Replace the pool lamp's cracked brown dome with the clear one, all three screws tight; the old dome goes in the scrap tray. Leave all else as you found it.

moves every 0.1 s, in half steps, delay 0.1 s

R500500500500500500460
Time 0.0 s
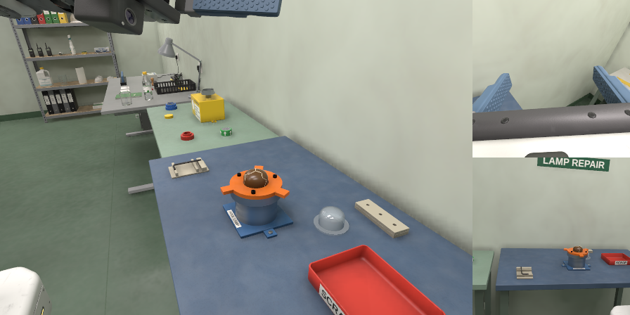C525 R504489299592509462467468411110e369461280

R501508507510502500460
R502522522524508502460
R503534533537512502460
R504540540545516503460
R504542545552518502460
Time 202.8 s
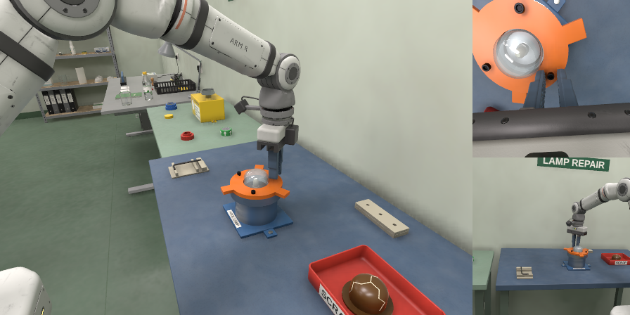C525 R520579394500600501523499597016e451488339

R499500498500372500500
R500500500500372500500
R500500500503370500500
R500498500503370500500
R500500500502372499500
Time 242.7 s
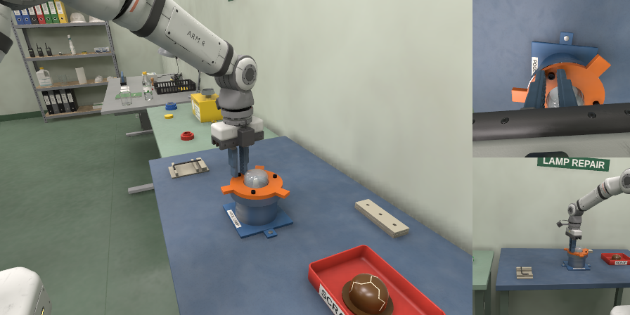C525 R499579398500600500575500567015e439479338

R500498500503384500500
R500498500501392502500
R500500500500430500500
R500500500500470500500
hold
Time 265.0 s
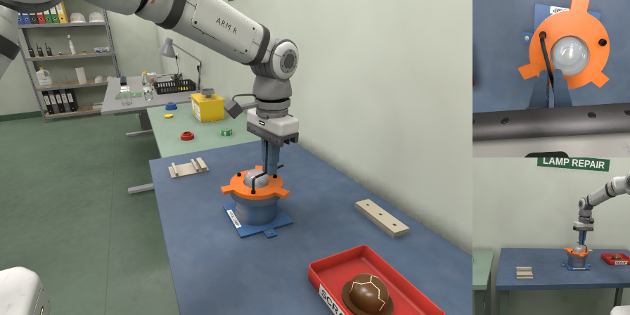C525 R516572385499600501451498587006e447481332

R517508476496534498500
R517508476496534498500
R516508475496534498500
R515508473496534498500
R515508473496534498500
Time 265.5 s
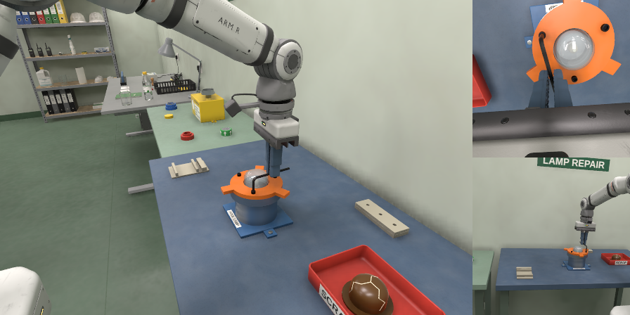C525 R517572383499600502472498596007e447480330

R513508472494534499500
R511508471494534499500
R509508470494534499500
R509508470494534499500
R508508468494534499500
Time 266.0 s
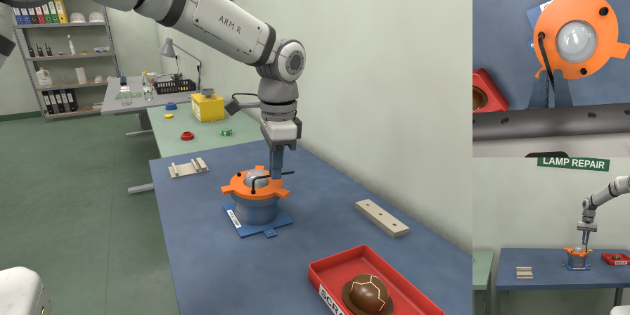C525 R518572380499600502495498600007e447479329

R505508468494534499500
R502500499500494500500
hold
hold
hold
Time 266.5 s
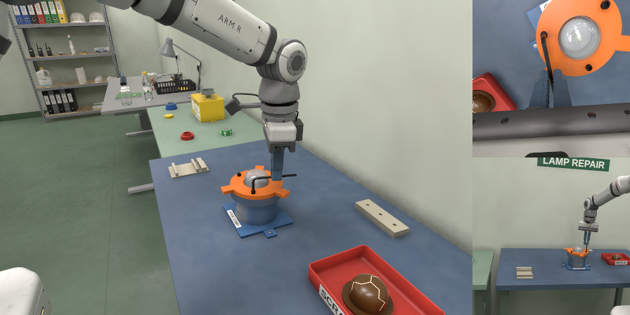C525 R518572379500600502497498600005e446479329

hold
hold
R501500502501508502500
R502500499501518502500
R501500494500526500500
R499500488500532500500
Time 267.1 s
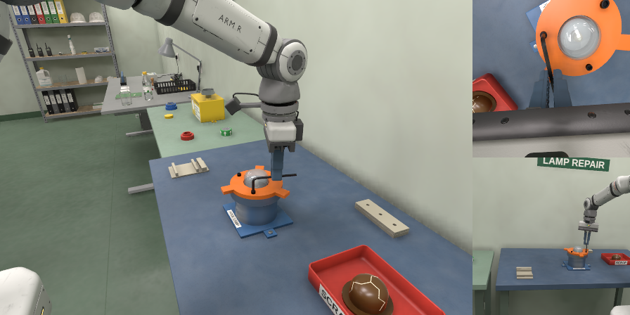C525 R518572379500600502504498600007e446479328

R499502486500534500500
R498502481498534501500
R497502477497534500500
R500498497500500500500
hold
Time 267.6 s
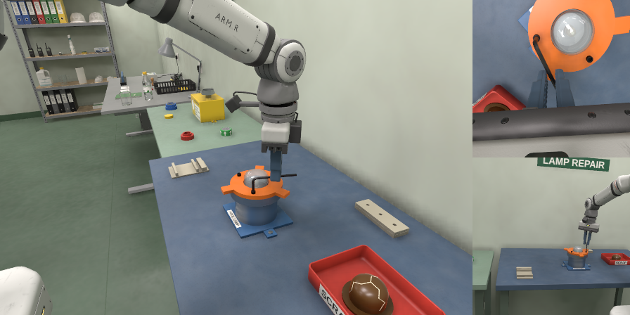C525 R518572378501600505521495598010e445478327

hold
hold
hold
hold
R500500500500500500510
R502504503496470501506
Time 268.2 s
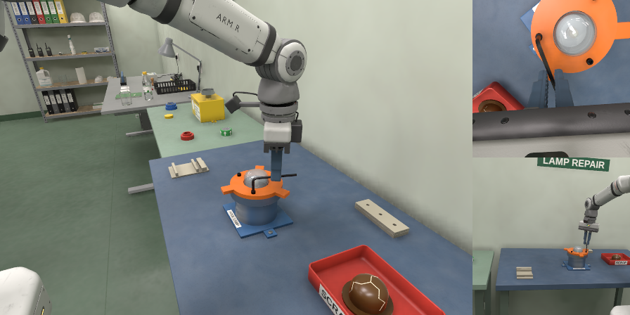C525 R518572379500600504515496599009e446478328

R505508506493444501500
R498508507494452502500
R486504501497478502500
R474498495498496504500
R466498496499500506500
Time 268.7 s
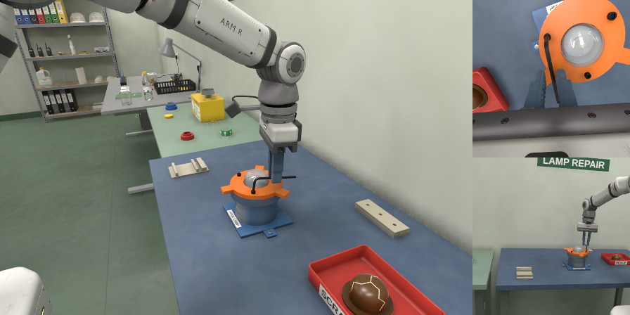C525 R516573379498600500486500599015e446479329

R469498496501502507500
R476500496499502506500
R488498497
hold
hold
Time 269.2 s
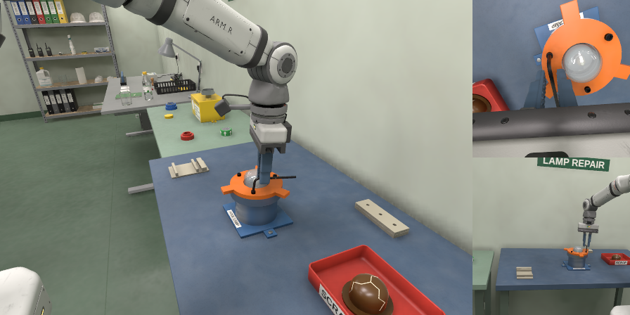C525 R511573378494600499487500599015e444478329

R500500500
hold
R498500501500492500485
R498500504500480500500
R498500504500478500500
R500500503500486500500
hold
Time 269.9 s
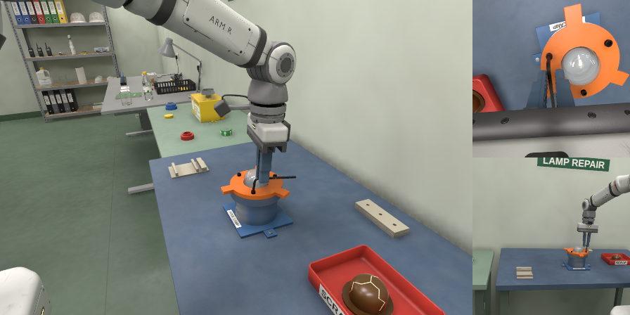C525 R511573379494600498476500597005e444478329

hold
R502494499500500497500
R499484498501500492500
R498470501504484489500
R495460507504452492500
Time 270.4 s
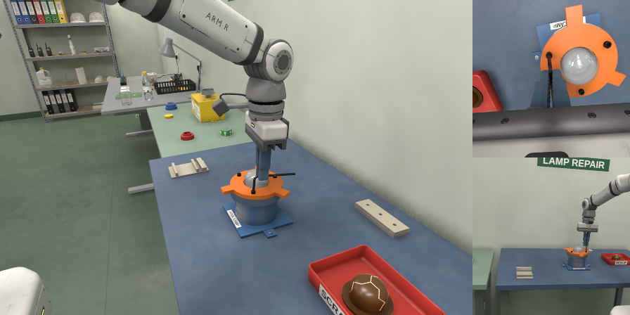C525 R511570379498600500472500596004e442476328

R498462517502420496500
R500470526500396500500
R503482533501384502500
R507492538501380502500
R510498538502380499500
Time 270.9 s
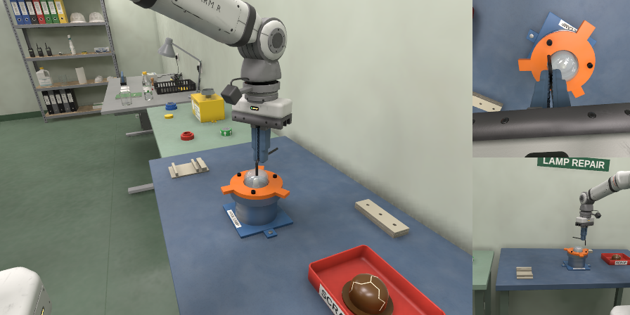C525 R511564386499600500408499540004e441477330

R510500538502382499500
R507500532502382499500
R509500528503380500500
R511500524503380500500
R513500520502380499500
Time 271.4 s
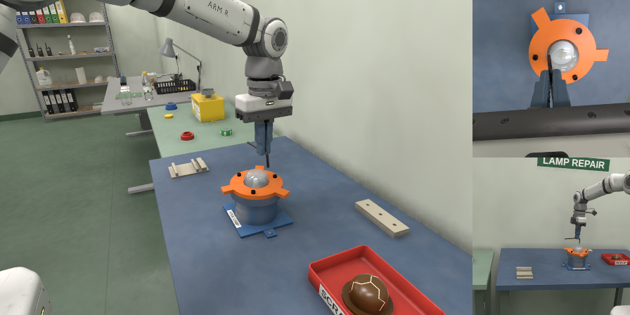C525 R514564394500600500419500441004e444481335

R511508511502380499500
R504520499500382500500
R501524494500408500500
R499514496500452500500
hold
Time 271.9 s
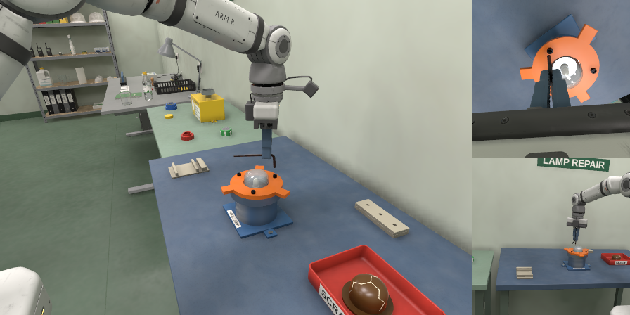C525 R515567395500600500489500401004e446483337

R499500498500498500500
R499500498
hold
R500500500500502500500
R503504500497512500500
R504510502496522501500
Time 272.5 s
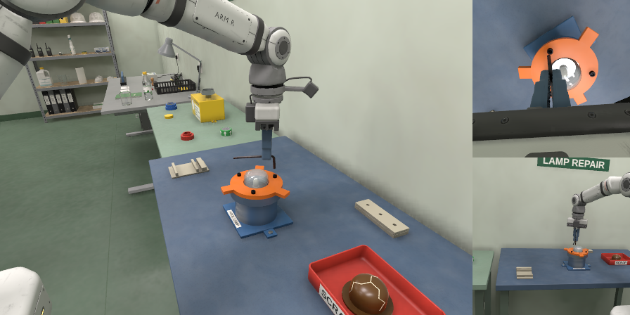C525 R515568394500600500489500401004e446483337

R505514503494526502500
R504514502494524502500
R501510502496516501500
R498506501
R497504500
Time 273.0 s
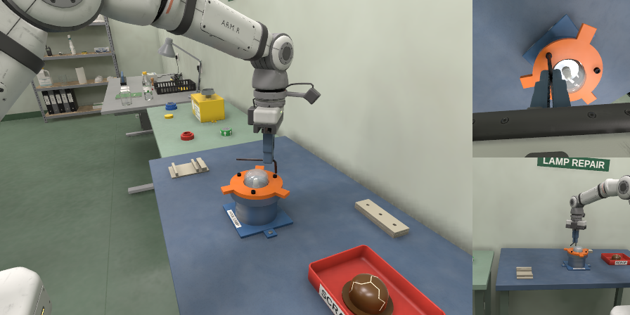C525 R516571395498600496471495405004e448486339

R497506500
R498506501
R498508501
hold
hold
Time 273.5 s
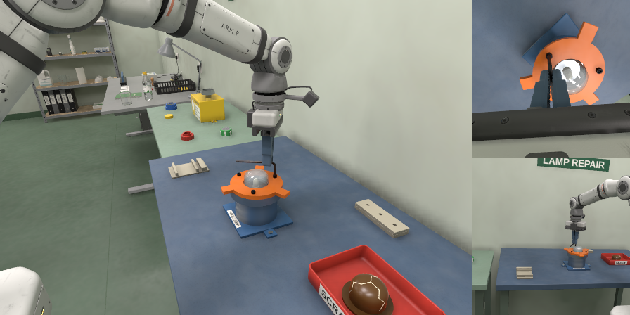C525 R515572395499600496471495404004e448486339

hold
hold
R501500504500530500500
R503502508500558500500
R506502511500574500500
